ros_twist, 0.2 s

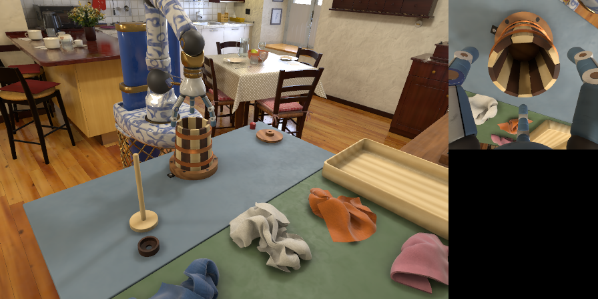R 397 -64 201, -1 -1 -100, 5 100 -1, 137, tips 0 -77 147, 66 38 147, -66 38 147. Base. Camera 1162 -596 598, -65 58 -49, 65 76 4

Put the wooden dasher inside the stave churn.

twist: {linear: {x: 0.042, y: -0.069, z: 0.019}, angular: {x: 0.00, y: 0.00, z: 0.00}}
gripper: {position: 0.124}
thumb: {thumb_x: 0.000, thumb_y: 0.044, thumb_z: 0.000}
index: {index_x: -0.037, index_y: -0.022, index_z: 0.000}
middle: {middle_x: 0.038, middle_y: -0.022, middle_z: 0.000}
cmd_vel: {linear: {x: 0.000, y: 0.000}, angular: {z: 0.00}}
